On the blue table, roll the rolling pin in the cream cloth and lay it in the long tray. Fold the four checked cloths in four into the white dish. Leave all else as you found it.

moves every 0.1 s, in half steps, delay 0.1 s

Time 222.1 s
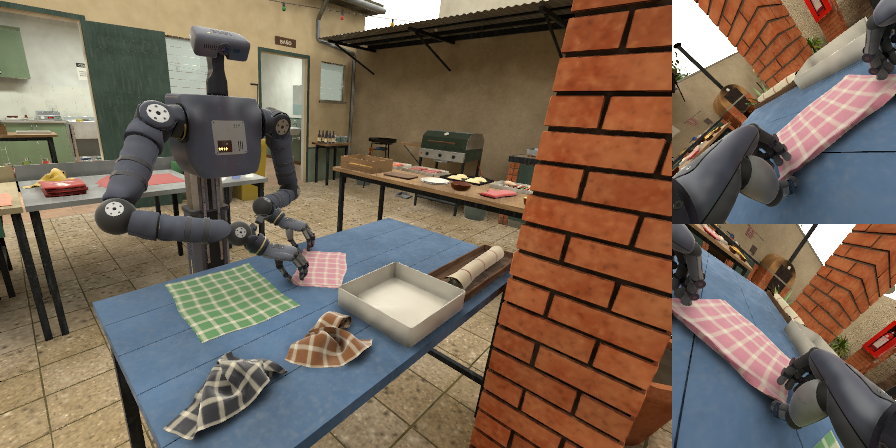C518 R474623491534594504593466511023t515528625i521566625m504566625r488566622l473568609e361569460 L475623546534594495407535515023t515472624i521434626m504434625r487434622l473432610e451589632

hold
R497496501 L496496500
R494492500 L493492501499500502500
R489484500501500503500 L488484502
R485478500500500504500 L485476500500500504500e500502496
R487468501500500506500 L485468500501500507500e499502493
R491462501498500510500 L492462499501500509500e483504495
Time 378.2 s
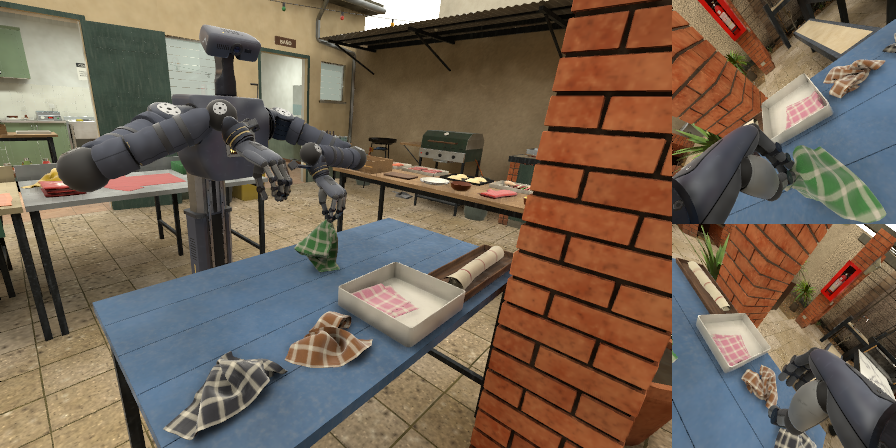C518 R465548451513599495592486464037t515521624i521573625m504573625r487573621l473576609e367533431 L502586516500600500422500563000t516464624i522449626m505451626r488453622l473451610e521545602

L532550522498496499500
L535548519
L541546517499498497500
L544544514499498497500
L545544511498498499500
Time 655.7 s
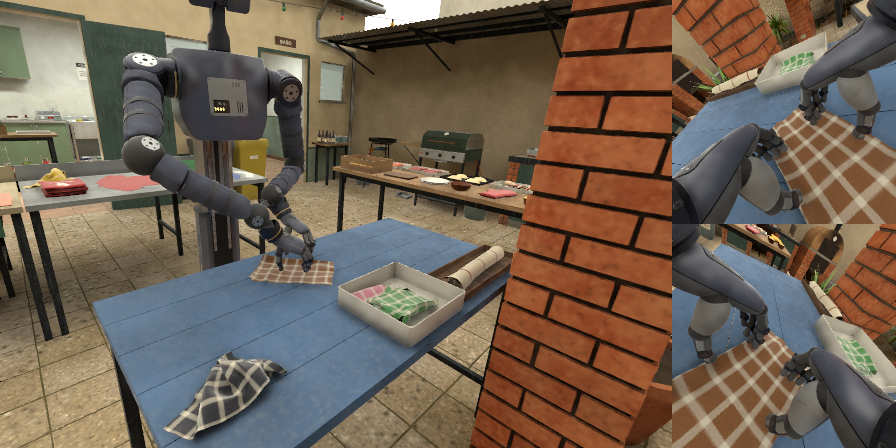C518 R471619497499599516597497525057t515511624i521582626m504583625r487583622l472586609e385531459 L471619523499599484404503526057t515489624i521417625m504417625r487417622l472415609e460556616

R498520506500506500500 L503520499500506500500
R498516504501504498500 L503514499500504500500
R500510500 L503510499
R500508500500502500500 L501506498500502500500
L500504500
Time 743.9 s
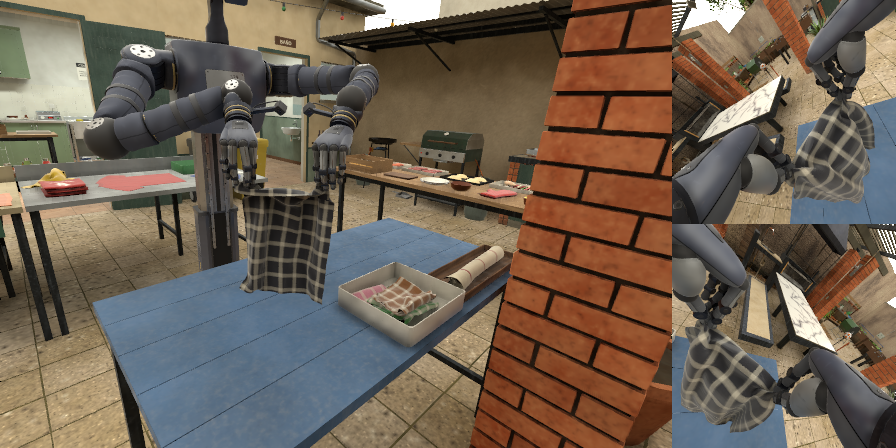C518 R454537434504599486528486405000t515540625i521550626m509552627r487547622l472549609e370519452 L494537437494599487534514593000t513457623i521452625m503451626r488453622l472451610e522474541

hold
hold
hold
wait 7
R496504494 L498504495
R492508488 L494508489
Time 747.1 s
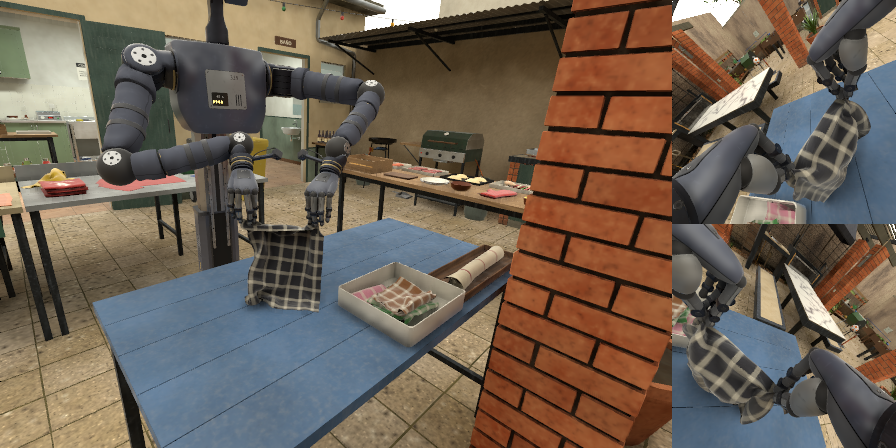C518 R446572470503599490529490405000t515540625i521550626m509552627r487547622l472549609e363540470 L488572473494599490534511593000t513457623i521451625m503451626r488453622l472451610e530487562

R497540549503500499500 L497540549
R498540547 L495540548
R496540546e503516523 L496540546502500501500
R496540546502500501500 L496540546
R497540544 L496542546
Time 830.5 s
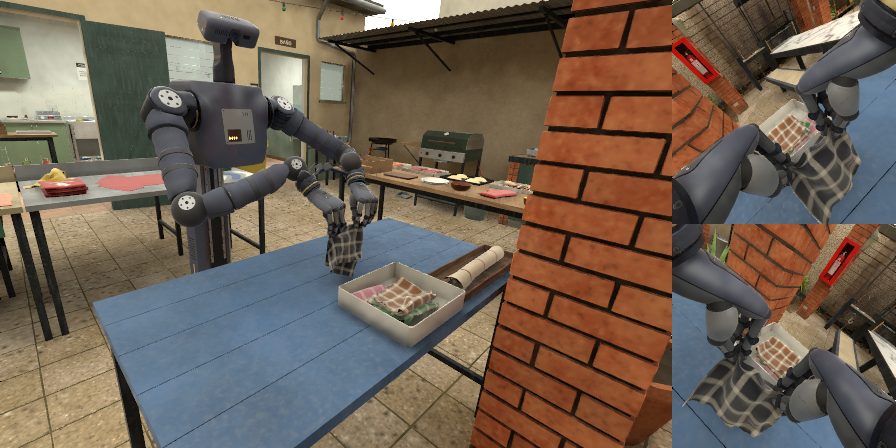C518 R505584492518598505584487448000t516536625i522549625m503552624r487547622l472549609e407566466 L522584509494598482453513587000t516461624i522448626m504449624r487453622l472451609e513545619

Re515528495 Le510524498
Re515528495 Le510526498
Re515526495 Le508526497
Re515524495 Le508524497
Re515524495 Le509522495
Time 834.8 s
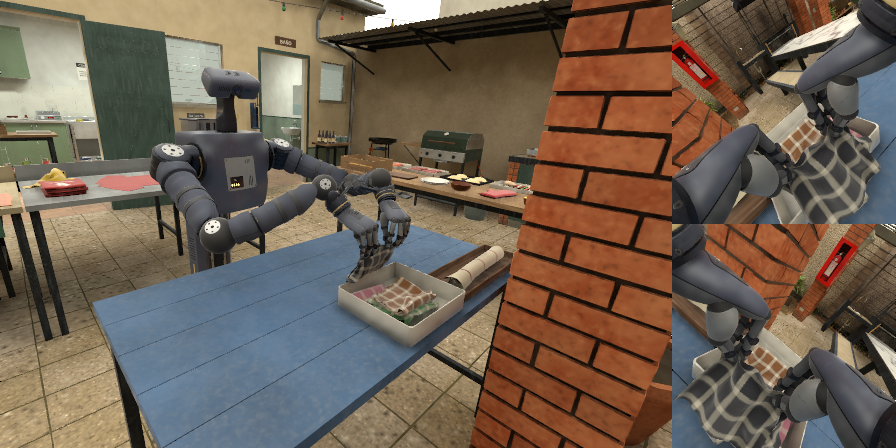C518 R530593471520598502583484447000t516536625i522549625m503552624r487547622l472549609e428579459 L547593487496598479455517588000t516461624i522448626m504449624r487453622l472451609e521571593

R529518467497502497500 L531518468499498497500
R528518469 L530520469
R528520470 L528520470499500497500
R528520469498500499500e509488504 L528520470497500497500
R528522469 L530522469
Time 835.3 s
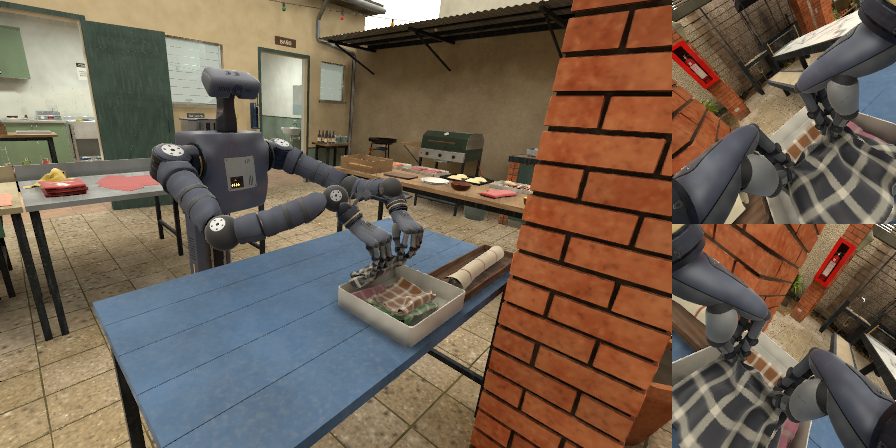C518 R539599461521598501582482446000t516536625i522549625m503552624r487547622l472549609e431577461 L556599478497598478455518588000t516461624i522448626m504449624r487453622l472451609e519571583

R528522470497500497500 L530522471
R527524472 L528524470499500497500
R527526472 L527526472497500497500
R527528472499500497500 L527526472
R524530473497500497500 L526528474
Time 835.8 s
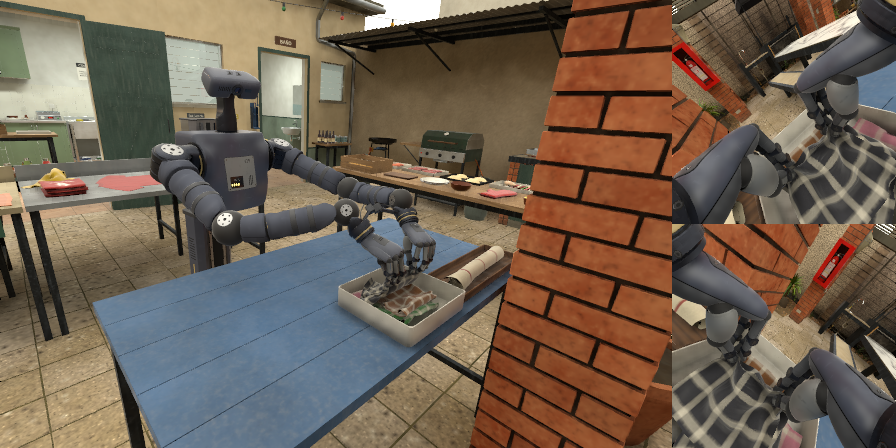C518 R546605454523597500582480447000t516536625i522549625m503552624r487547622l472549609e435575465 L563606470499597477456520587000t516461624i522448626m504449624r487453622l472451609e515570571

R523528477 L524528475499500497500
R518524479 L518526479
R513518486 L513520486
R508514491 L509512493
R506508496 L506506496
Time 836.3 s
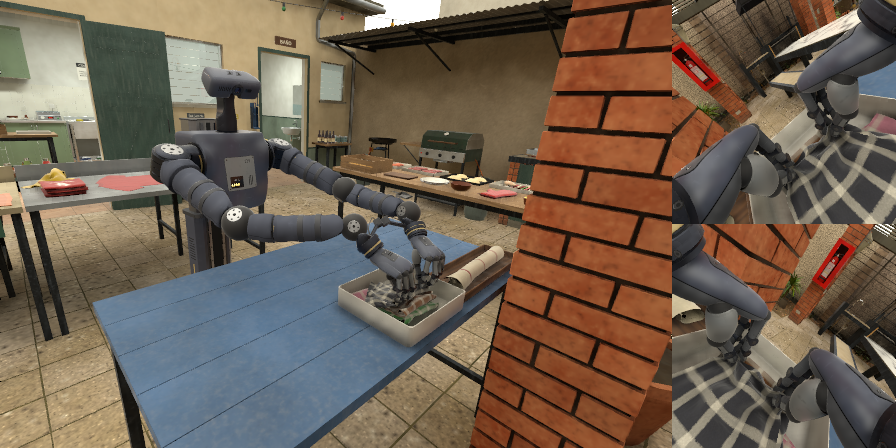C518 R551612448524597499582479447000t516536625i522549625m503552624r487547622l472549609e439573469 L568612465499597477456521587000t516461624i522448626m504449624r487453622l472451609e511567560

L501504498
hold
hold
hold
R497496501 L499496502
R497490503 L498490504
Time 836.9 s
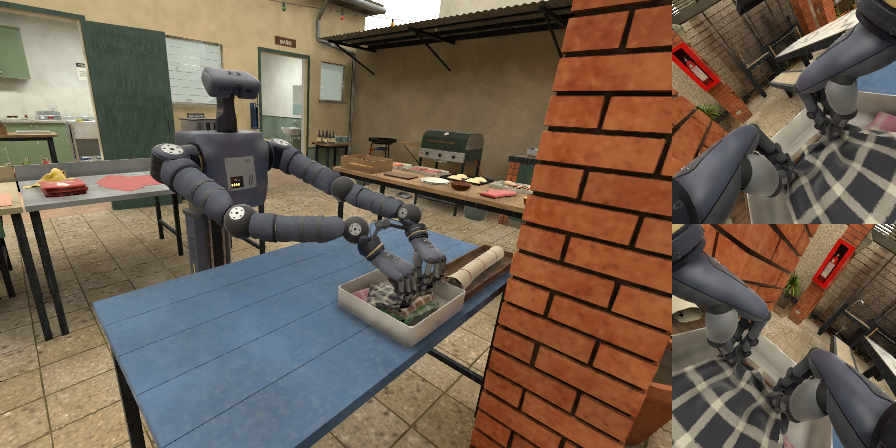C518 R551613448524597498582479447000t516536625i522549625m503552624r487547622l472549609e439572469 L569613464500597476456521587000t516461624i522448626m504449624r487453622l472451609e511567560

R493482506 L495480507
R492472508502500501500 L492470508499500502500
R486460512503500503500 L489460511501500503500
R485452515 L485454515e523490534
R481452518501502503500 L481452518503500503500
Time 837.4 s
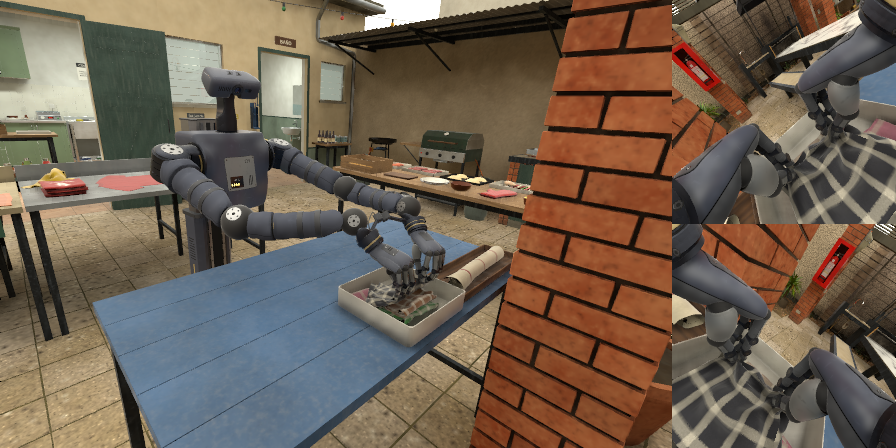C518 R549605450523597500582480447000t516536625i522549625m503552624r487547622l472549609e437572466 L567605466499597477456520587000t516461624i522448626m504449624r487453622l472451609e515567567

R479452519503500503500 L479452519
R479452519e489488480 L479452519503502503500
R480452517503500503500 L479452519
R480452517500500504500 L480452517500498504500
R480450516499498508500 L481454518499496508500
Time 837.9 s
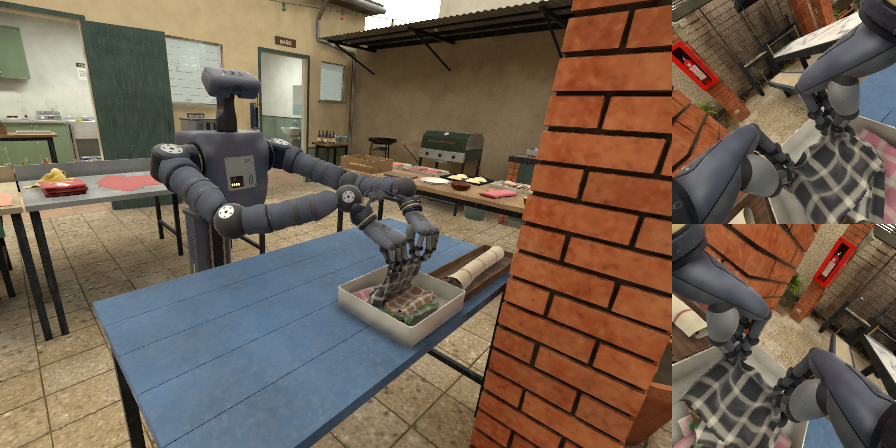C518 R543591456520598501583484446000t516536625i522549625m503552624r487547622l472549609e435569462 L560591472496598479455517588000t516461624i522448626m504449624r487453622l472451609e519564575

R484448513496496509500 L480454516495498511500
R485446511493494510500 L479454513493496510500
R483448508493494512500 L480460511493496512500
R482450507492496514500 L479466508493496512500
R484458506489494515500 L477476508489494515500
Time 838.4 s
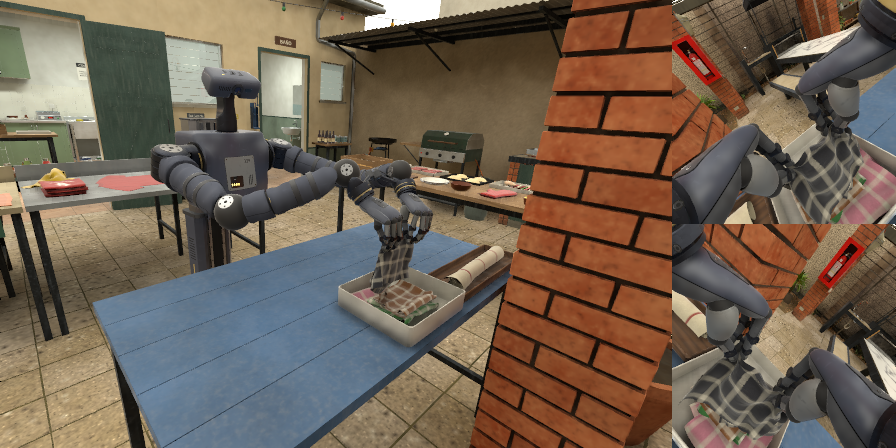C518 R538578458511599497586489450000t516536625i522549625m503552624r487547622l472549609e438560461 L555580475488596474450517585000t516461624i522448626m504449624r487453622l472451609e521563580

R486464503485492515500 L478484506485492515500
R487466501482490516500 L479490504482490516500
R487468501481488518500 L475492502481490518500e500520530
R487472501481488518500 L474492500481490518500e498522525
R486474498482490516500 L472494499482490516500e495526522
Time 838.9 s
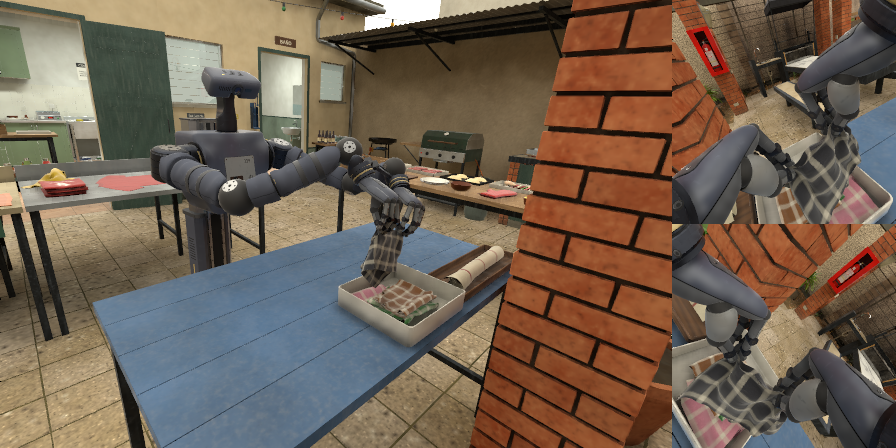C518 R534568459496598482591496459000t516536625i522549625m503552624r487547622l472549609e441551462 L548576476476588458440521578000t516461624i522448626m504449624r487453622l472451609e521568587

R484476497482490516500 L473496497482488516500
R486476498480490516500 L471496496480488517500
R485476500480490516500 L471496496480490516500
R484480502480490516500 L471498496480490516500
R484480502479490513500 L472500495479490513500
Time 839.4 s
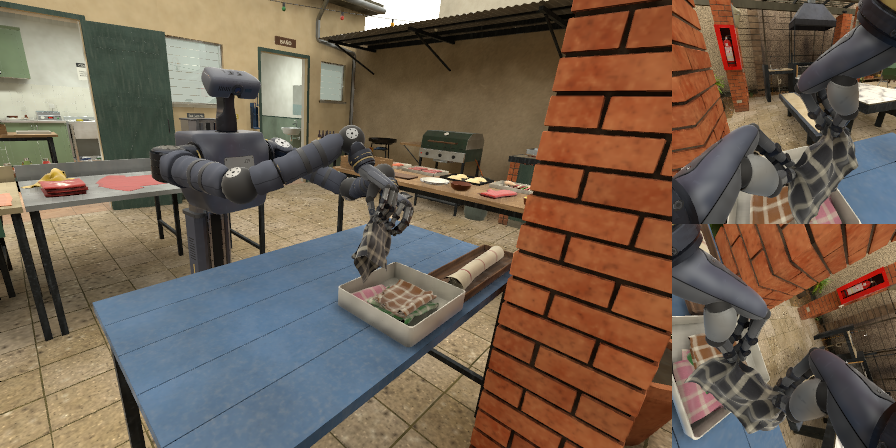C518 R529562458484592464595504468000t516536625i522549625m503552624r487547622l472549609e442544464 L540574474469574440429524567000t516461624i522448626m504449624r487453622l472451609e518577592

R484482502477488512500e499482497 L470500494477490512500
R481482503477488512500e496480494 L468498493477490512500
R481484503477490512500 L468500493477490512500
R481484503477490512500 L469500491477490512500
R483486504479490513500 L469502491478490510500
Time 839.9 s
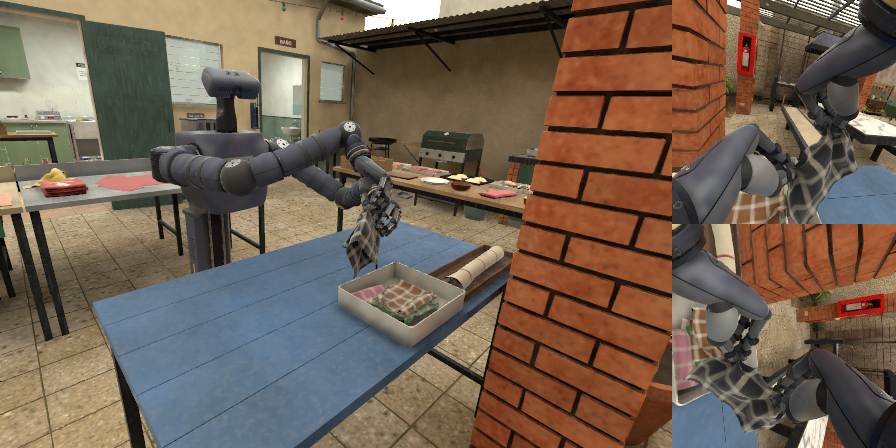C518 R524556457478579443597510477000t516536625i522549625m503552624r487547622l472549609e441540462 L532574472468556423420527554000t516461624i522448626m504449624r487453622l472451609e512589594

R486490503483492510500 L473502491481490509500
R488492502486494507500 L479502493485492509500
R491494501491496505500 L486500496491496505500
R495496502494498504500 L492500499495498502500
L496500498
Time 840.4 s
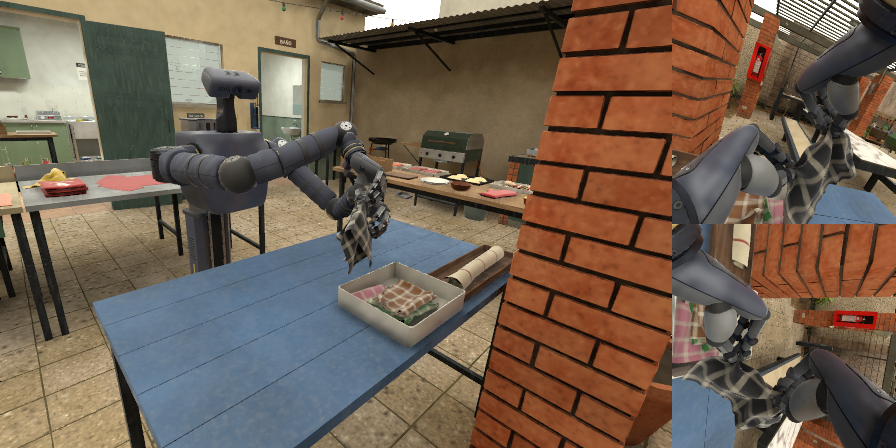C518 R521554458477569432597514481000t516536625i522549625m503552624r487547622l472549609e441539462 L526573470470542414415528544000t516461624i522448626m504449624r487453622l472451609e505597593

hold
hold
hold
hold
hold
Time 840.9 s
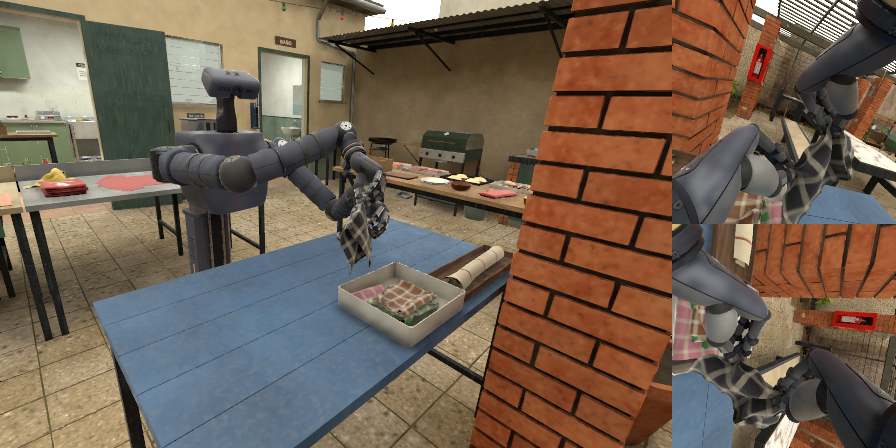C518 R521554458476569431597515481000t516536625i522549625m503552624r487547622l472549609e441539462 L526573470470542414415528544000t516461624i522448626m504449624r487453622l472451609e505598592

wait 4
R498498499
R498492499e497492497 L500494500e501490503
R500484500e499484497 L500484500e501480503
R500476500e498476499 L499474502e499474502
R500468500e498468499 L499468502e499468502
R500458500e498460499 L500460500e500460500
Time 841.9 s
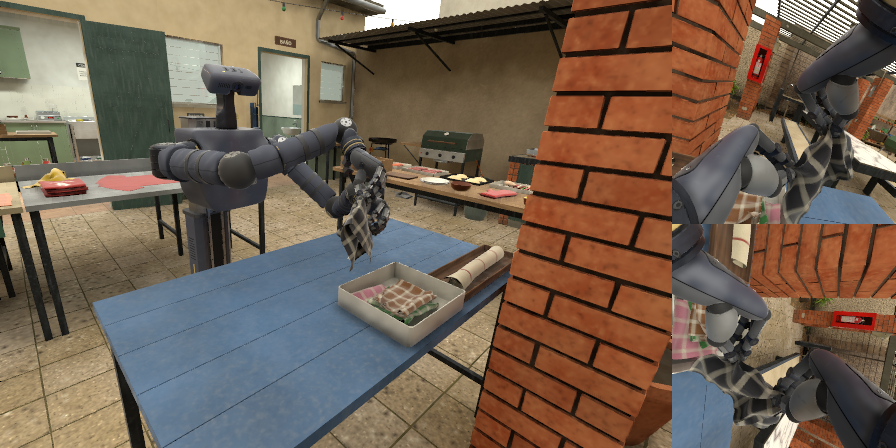C518 R521549458476569431597515481000t516536625i522549625m503552624r487547622l472549609e441533462 L526569470470541414415528544000t516461624i522448626m504449624r487453622l472451609e505592593

R499452502e500454500 L500452500e503456499
R499448502e500454500 L498448499e503456497
R500454500e500458500 L498454499e501458498
R500456500e498458499 L500456500e500458500
R500458500e499458497 L500458500e500458500
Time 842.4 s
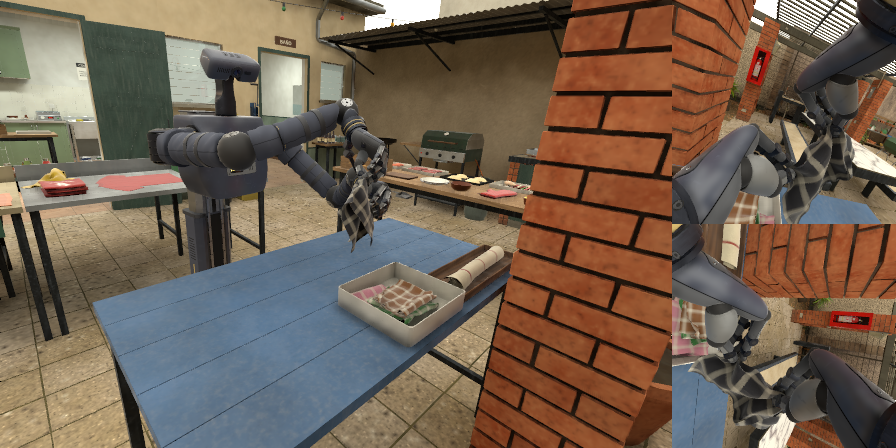C518 R521536458476569431597515481000t516536625i522549625m503552624r487547622l472549609e441521462 L526556470470542414415528544000t516461624i522448626m504449624r487453622l472451609e506580592

R498458499e499458497 L500458500e500458500
R498458499e499460497 L499458502e500458500
R500456500e500458500 L499456502e500458500
R500458500e500460500 L500460500e500460500
R500462500e499462497 L500462500e500462500
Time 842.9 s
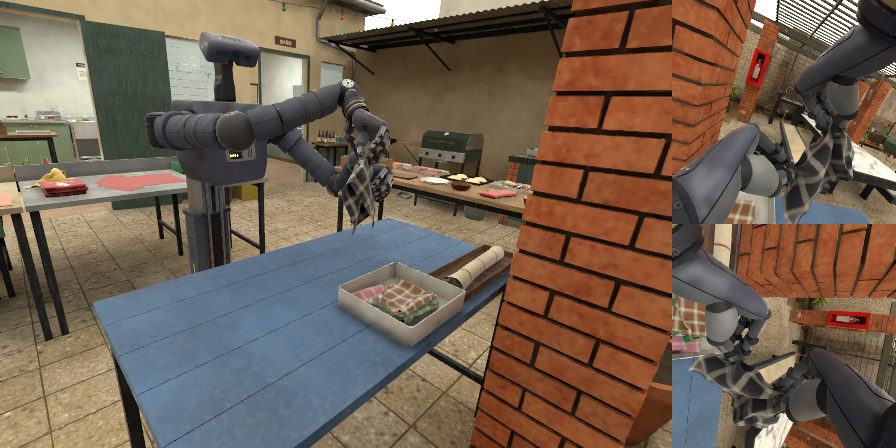C518 R521524458476569431597515481000t516536625i522549625m503552624r487547622l472549609e441509462 L526544470470542414415528544000t516461624i522448626m504449624r487453622l472451609e506568592

R500460500e498462499 L500460500e500462500
R500460500e498460499 L500460500e500460500
R499462502e499462497 L498462499e499460502
R500460500e499460497 L498462499e499460502
R500458500e498460499 L500460500e500460500
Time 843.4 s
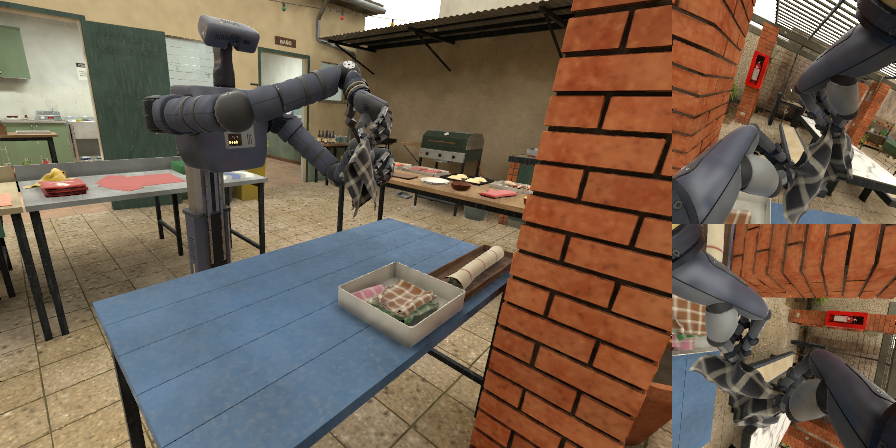C518 R521513458476569431597515481000t516536625i522549625m503552624r487547622l472549609e441498462 L526532470470541414415528544000t516461624i522448626m504449624r487453622l472451609e506557592

R500458500e498460499 L500458500e500460500
R500460500e499460497 L500458500e500460500
R500460500e499462497 L499460502e499460502
R498456499e498460499 L499458502e500460500
R499460502e499460497 L500460500e500462500
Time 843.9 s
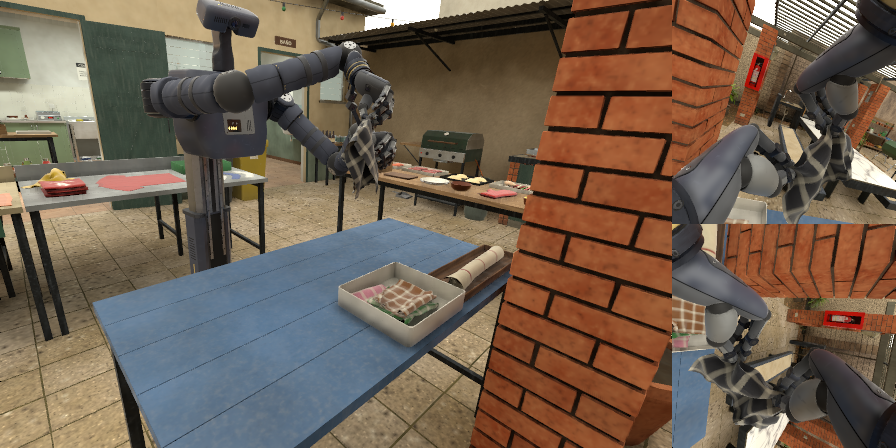C518 R521501458476569431597515481000t516536625i522549625m503552624r487547622l472549609e441487462 L526521470470542414415528544000t516461624i522448626m504449624r487453622l472451609e506546592

R499462502e498462499 L500462500e500462500
R500462500e499464497 L500464500e499462502
R500462500e499462497 L500462500e499462502
R500466500e499464497 L500466500e497464501
R500474500e497470497 L498474499e497466503
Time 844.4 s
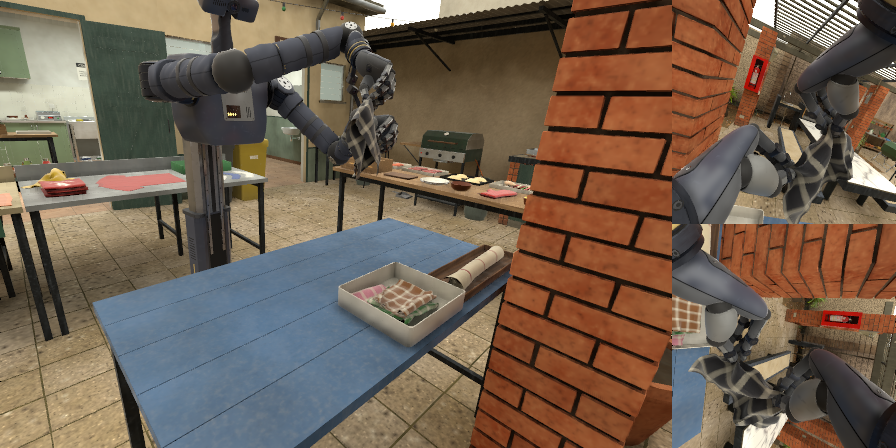C518 R521491458476569431597515481000t516536625i522549625m503552624r487547622l472549609e441476462 L526510470470542414415528544000t516461624i522448626m504449624r487453622l472451609e505535592

R500484500e499480497 L498484499e497478503
R500492500 L500492500
hold
R500498500
hold
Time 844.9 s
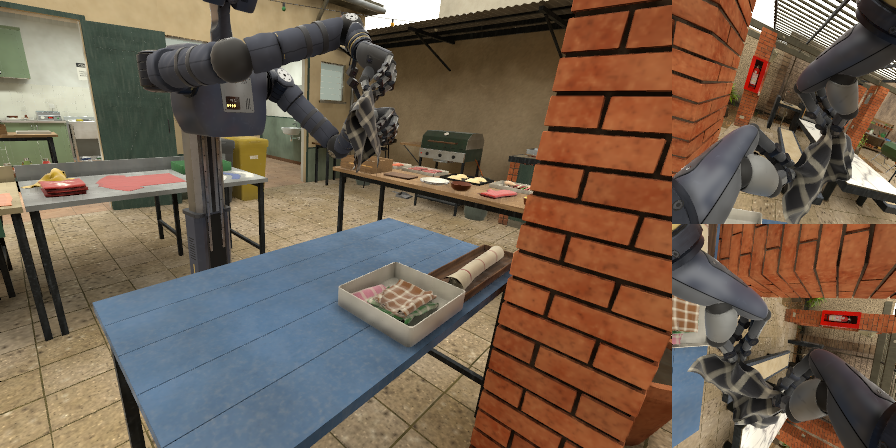C518 R521489458476569431597515481000t516536625i522549625m503552624r487547622l472549609e441473462 L526509470470542414415528544000t516461624i522448626m504449624r487453622l472451609e505532593

hold
hold
hold
hold
hold
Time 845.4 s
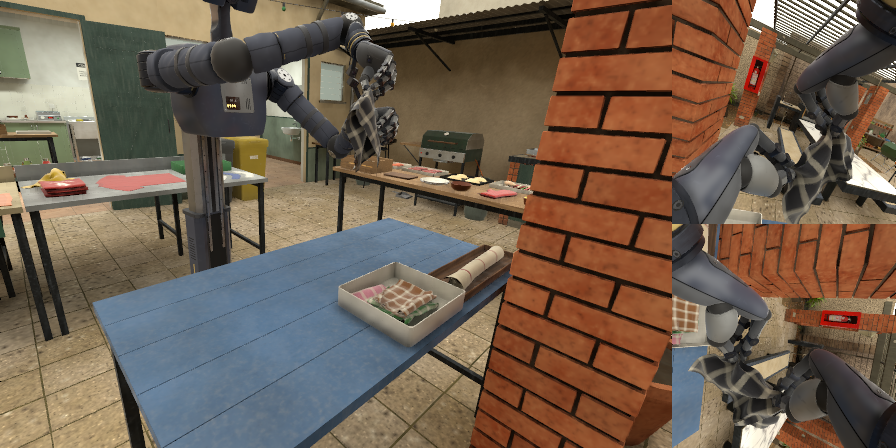C518 R521489458476569431597515481000t516536625i522549625m503552624r487547622l472549609e441473462 L526508470470542414415528544000t516461624i522448626m504449624r487453622l472451609e505532593

R496504500501500498500 L497504503
R490510502503500497500 L493508506504502500500
R483520504508502497500 L487514510508504497500
R475528507513504495500 L481520514511506494500
R466540509517508492500e474528469 L474530520517506492500
R459550511519510491500e464520461 L470536524521508492500
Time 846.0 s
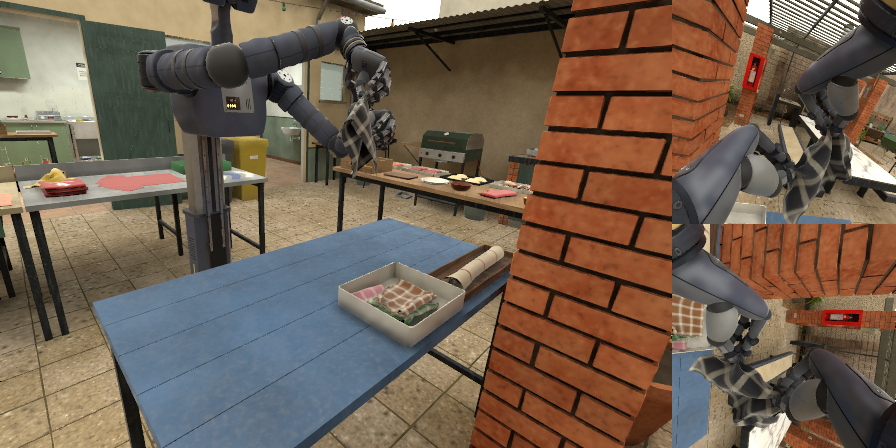C518 R517494459478575437597512480000t516536625i522549625m503552624r487547622l472549609e436479457 L523513473468548418417527548000t516461624i522448626m504449624r487453622l472451609e506532596

R456554512521508492500e461514459 L468540525522510490500
R455554514522508490500e461524464 L466538523522510490500
R455554514524510490500e461538468 L464540524521510492500
R455556514523510492500e462546473 L464540524521510492500
R457552514521508492500 L466538523522508490500
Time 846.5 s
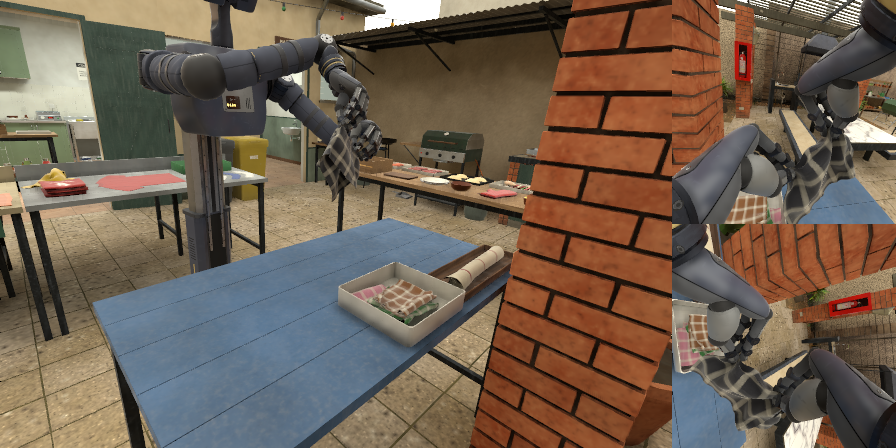C518 R503512464481588457596507473000t516536625i522549625m503552624r487547622l472549609e425488447 L512526481467568435425523562000t516461624i522448626m504449624r487453622l472451609e508530603

R456552516522508490500 L466538523522508490500
R456552516519508491500 L464540524521510492500
R454552515517508492500 L462538523519510491500
R454552517517508492500 L462538523515508491500
R453552519515508491500 L464538524512506492500
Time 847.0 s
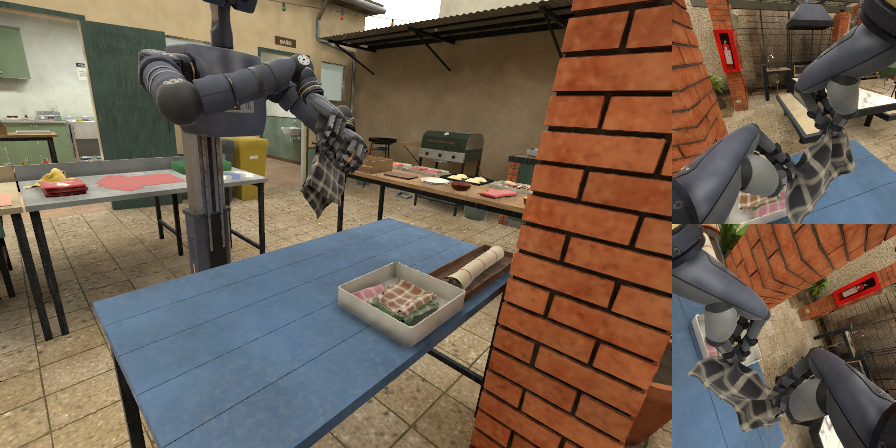C518 R493525469487595473595504468000t516536625i522549625m503552624r487547622l472549609e413501442 L504536487470581449431518570000t516461624i522448626m504449624r487453622l472451609e508530606

R455552520512506492500 L463538521512506492500
R453552519512506492500 L461538520513508490500
R453552519512508492500e449532492 L459538520513508490500
R452552521512508492500 L459540520512506492500
R452550521512506492500 L459538520512506492500
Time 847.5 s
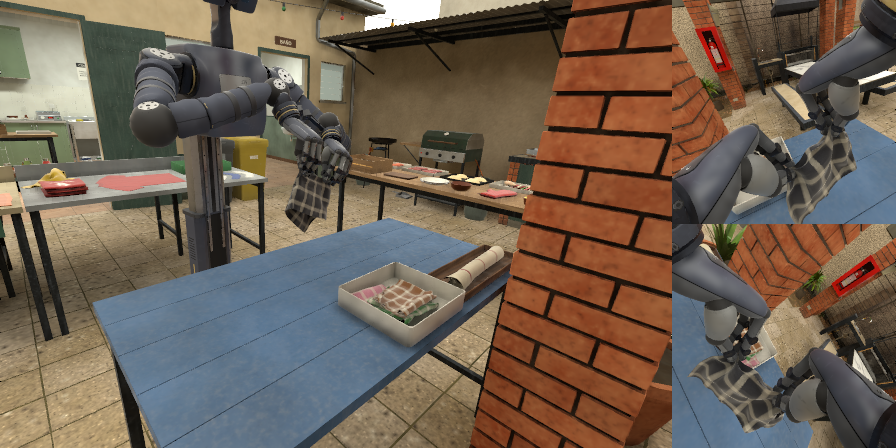C518 R479542476495599487592499461000t516536625i522549625m503552624r487547622l472549609e399512440 L492548494475589462438515577000t516461624i522448626m504449624r487453622l472451609e505533608

R453550524512506492500 L458538521512508492500e494506504
R453550524512506492500e441542510 L458538521512508492500e493506506
R453552524512506492500 L462540523513506490500e490510504
R454552526512506492500 L459540524513506490500
R456550527510506491500 L459540526512506492500
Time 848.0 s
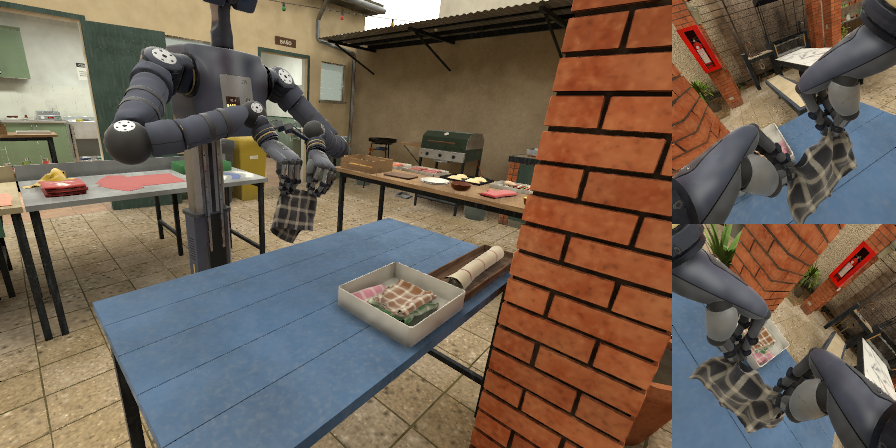C518 R466556483502600498589497455000t515536625i522549625m503552624r487547622l472549609e382522442 L481560501481595474444511582000t516461624i522448626m504449624r487453622l472451609e502536609

R458550528509506493500 L460540527509506493500
R457550530509504495500 L462542529507504494500
R458550532507504494500 L461542531507504494500
R457550534504502495500 L460542533506504496500
R457548534504502495500 L460542533506502496500
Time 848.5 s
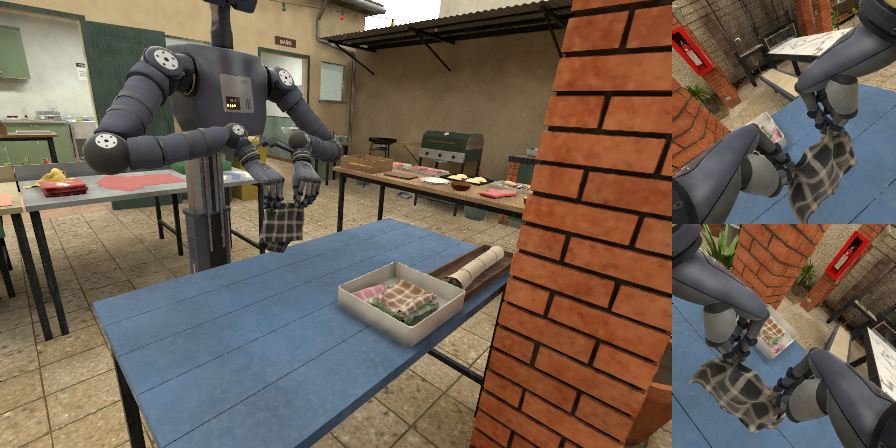C518 R456568491508600505587495451000t515536625i522549625m503552624r487547622l472549609e368529447 L472570508485597481448508585000t516461624i522448626m504449624r487453622l472451609e496540613

R457548534504502495500e463514517 L460544533e477514523
R457548534503502497500 L457544534503502497500
R462548534505502498500 L460544533504502495500
R467540532505502498500 L466536529504502495500
R472530525503502497500 L475528524503502497500
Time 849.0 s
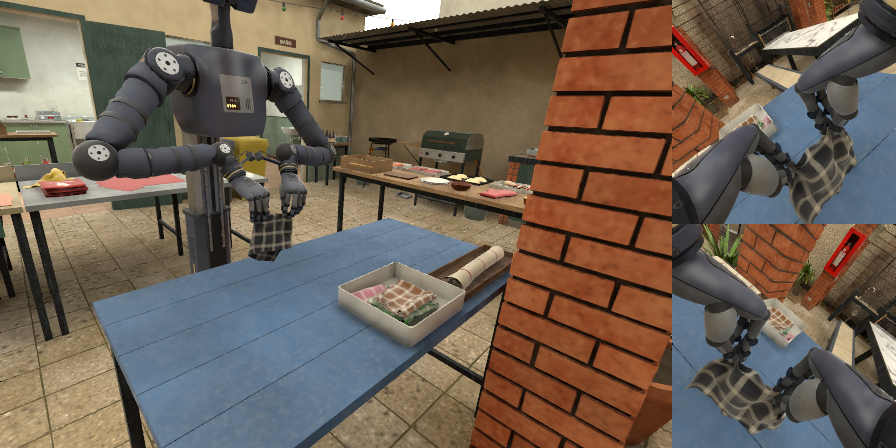C518 R444583501512599509586494449000t515536625i522549625m503552624r487547622l472549609e359533452 L460583519489598486450507586000t516461624i522448626m504449624r487453622l472451609e489544620

R482520516 L482520516
R490512509501500498500 L490512509
R496506505
R500502500 L499502502
hold
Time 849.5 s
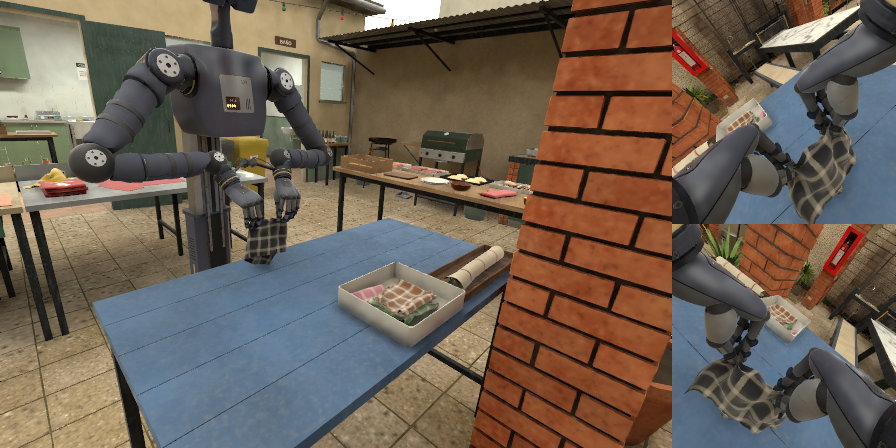C518 R441586504514599510586493449000t515536625i522549625m503552624r487547622l472549609e356534454 L457586521489598486450506586000t516461624i522448626m504449624r487453622l472451609e487545622

L500500500
hold
R500500500
hold
hold
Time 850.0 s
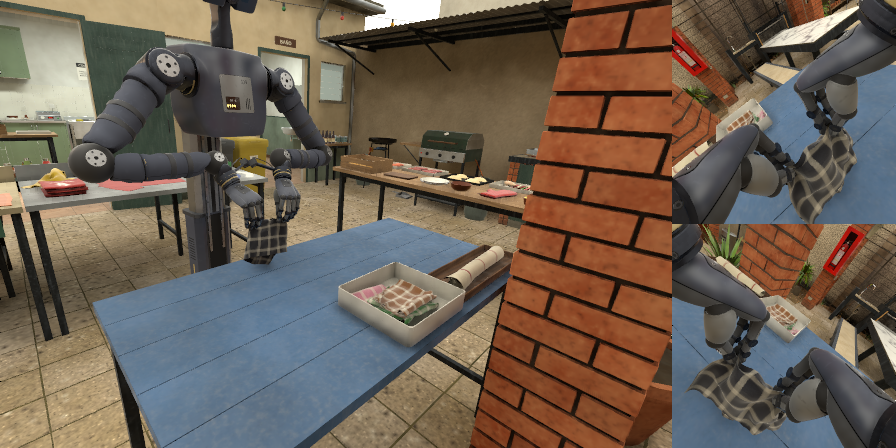C518 R441586504513599510586493449000t515536625i522549625m503552624r487547622l472549609e356534454 L457586521489598486450506586000t516461624i522448626m504449624r487453622l472451609e487545622

hold
hold
hold
R503502499 L503502499
R504506495 L506504496
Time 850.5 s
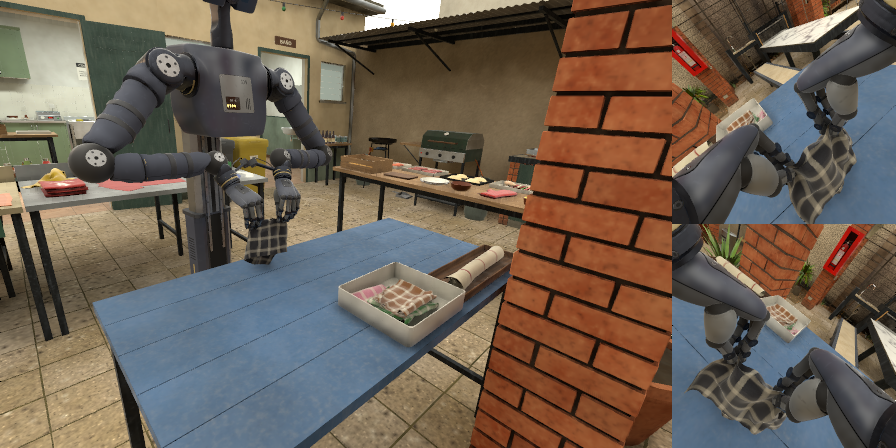C518 R441586504513599510586493449000t515536625i522549625m503552624r487547622l472549609e356534454 L458586521489598486450506586000t516461624i522448626m504449624r487453622l472451609e487545622

R511510489 L511510489
R515514485 L515514485503500499500
R519520480 L520520478
R524524475e515494491 L524524473
R527524472 L526524474
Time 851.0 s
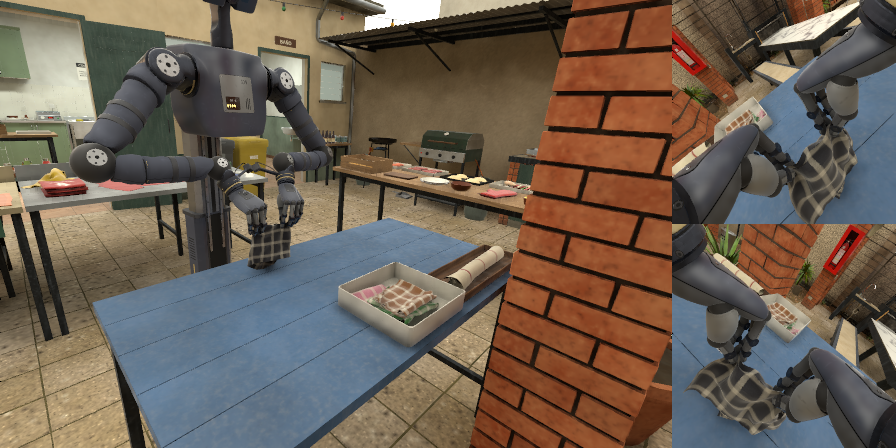C518 R446591498513599510586493449000t515536625i522549625m503552624r487547622l472549609e358534453 L463592516489599488450505587000t516461624i522448626m504449624r487453622l472451609e488545618

R527524472 L526524474e513496479
R527524472 L527524472
R527524472 L527524472
R527524472 L527522472
R527522472 L527522472
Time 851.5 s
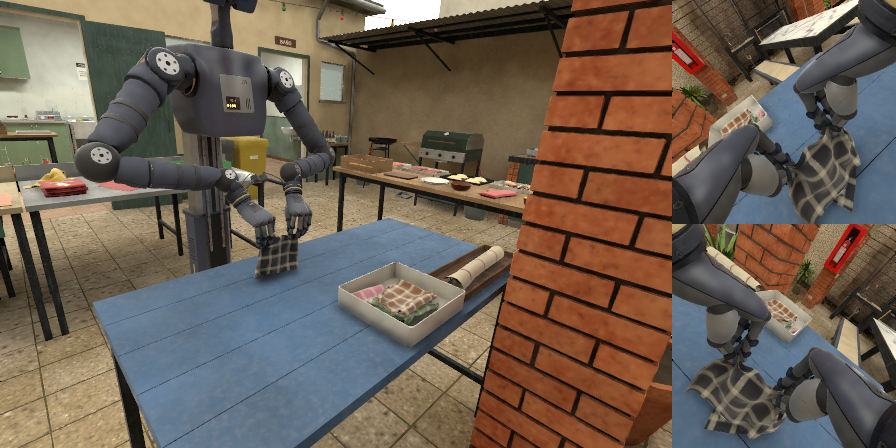C518 R453598491513599510586493449000t515536625i522549625m503552624r487547622l472549609e362533452 L470598508489599488450505587000t516461624i522448626m504449624r487453622l472451609e490545612

R527522472 L527522472
R528522470500500500500 L527522472
R527522472 L527522472
R527522472 L530522471
R527522472e524498495 L527522472
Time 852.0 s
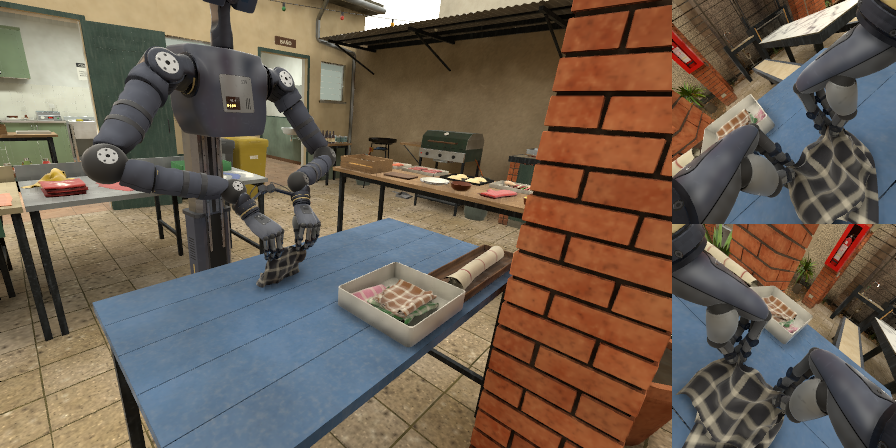C518 R462605483513599510586494449000t515536625i522549625m503552624r487547622l472549609e366534452 L478605500489599488450505587000t516461624i522448626m504449624r487453622l472451609e491545605

R527524472e524498495 L527522472
R525524472e520502500 L527524472
R524526473 L526526474
R526526474 L526526474
R524526473 L524528475
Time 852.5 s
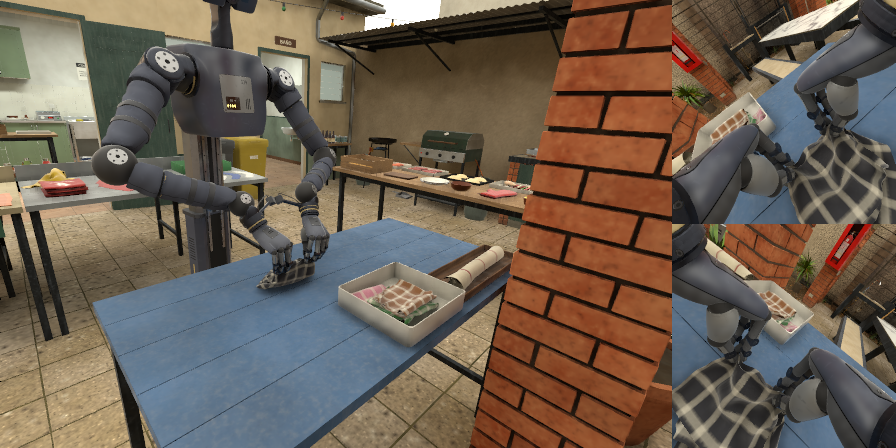C518 R469612475513599510586494449000t515536625i522549625m503552624r487547622l472549609e372535452 L485612492489599488450505587000t516461624i522448626m504449624r487453622l472451609e491545598

R524528475 L524528475e501496468
R524530475 L524528475e501496466
R524528473 L524528473
R524526475 L524528475
R519522480 L522522479
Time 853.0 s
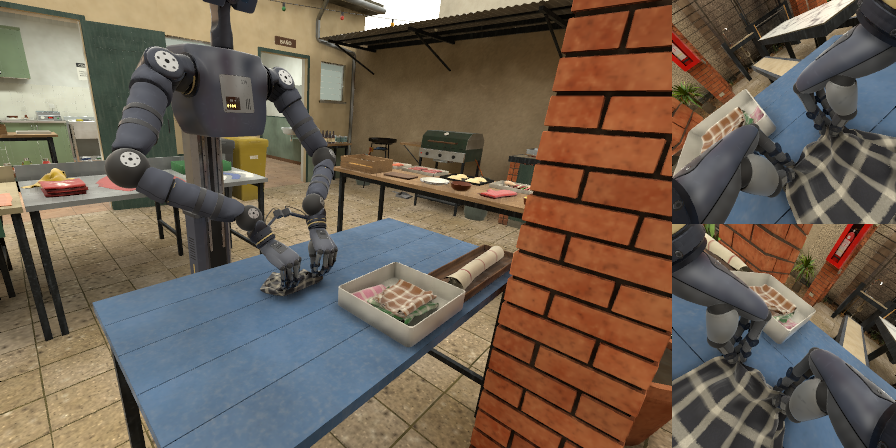C518 R475619468513599510586494449000t515536625i522549625m503552624r487547622l472549609e379536454 L491619486489599488450505587000t516461624i522448626m504449624r487453622l472451609e490545588

R515518485 L515518485
R511512489 L510510491
R507506494 L505506493
hold
hold
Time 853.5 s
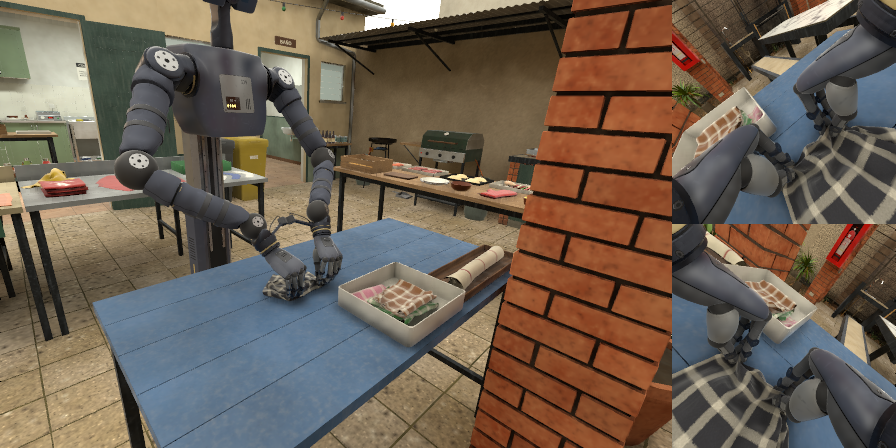C518 R477622466513599510586494449000t515536625i522549625m503552624r487547622l472549609e382537455 L494622483489599488450506587000t516461624i522448626m504449624r487453622l472451609e489544584

L502500501
hold
Rt505539479i496477488r500501500 Lt504463479i496526487
Rt503527488i498488494m501499498r500508501l498506501 Lt503475487i498514493m500501498r499493501l498494501
Rt500501498i499509500m501513501r498520502l498516502 Lt500501498i499492500m500487501r499480502l498484501
Rt499482500i500521501m501521501r499527501l500523501 Lt499520501i499480500m500482501r499471501l500472500
Rt500477501i500524500m501518501r501517499l502522499 Lt499526502i499477499m500478501r500482499l501479499
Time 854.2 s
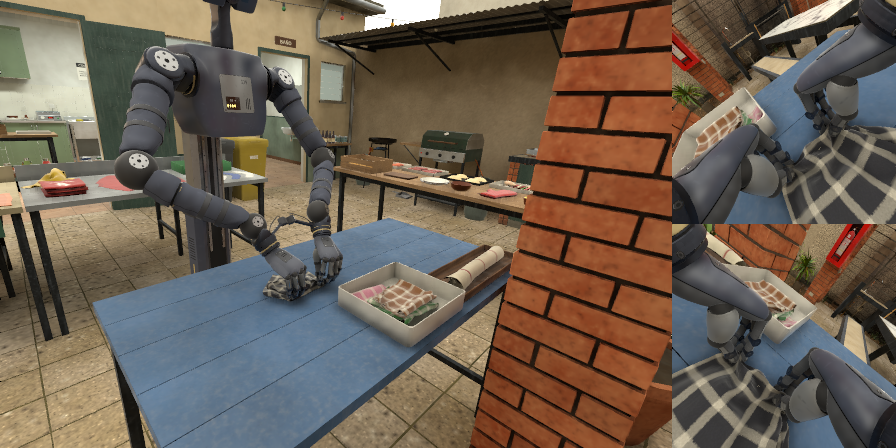C518 R477622466513599510586493449004t515538623i521555626m504560625r486561623l470560611e382537455 L494622483489599488450506587002t516460622i521444626m504442624r486439623l470440611e490544584

Rt500481501i500519499m500513500r502508498l502513498 Lt499521501i500483499m500485500r502492498
Rt500493500i500508499m500506500r501505499l501506499 Lt500508500i500493499r501496499l501495499
Rt500499500m500502500 Lt500501500i500499500m500498500
Rl500501500
hold
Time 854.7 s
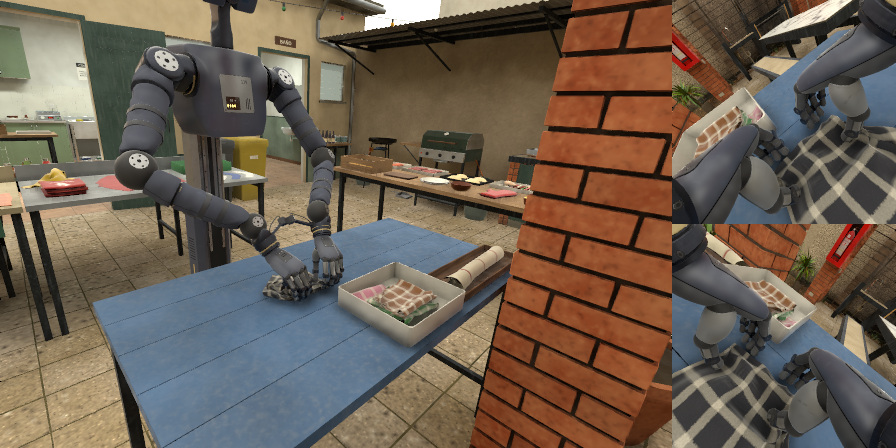C518 R477622466513599510586493449044t515517625i521576625m504576625r487577622l472578609e382537455 L494622483489599488450506587044t515483624i521424625m504424625r487423622l472421609e490544584

hold
hold
R500500500
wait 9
R501492498 L500492500
R503480497 L501480498
R507462494 L505464493
R507448494 L506452492
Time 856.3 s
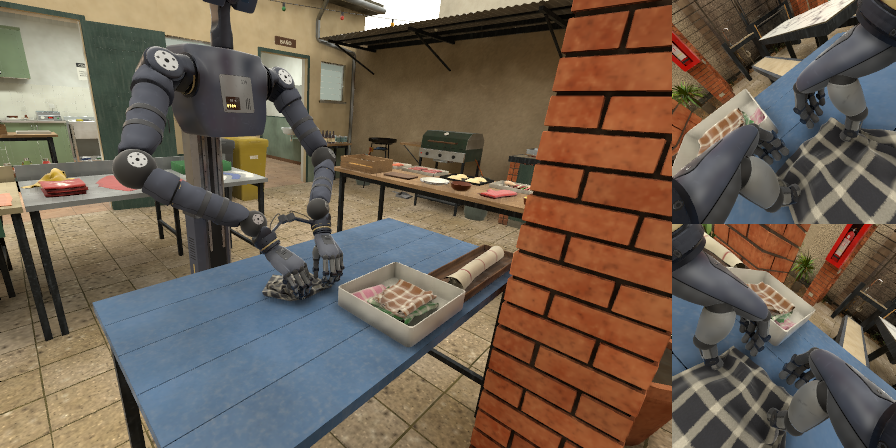C518 R478616465514599510586493449044t515517625i521576625m504576625r487577622l472578609e381535453 L495616482490599488450506586044t515483624i521424625m504424625r487423622l472421609e491543585

R505452493499504502500e500476478 L505448493501502498500
R502464494498510504500e504484486 L505452498
R494480500498518504500e498498499 L504464502501504498500
R486490498498524504500 L504476506501506498500
R475496498498528506500 L503484512499508497500
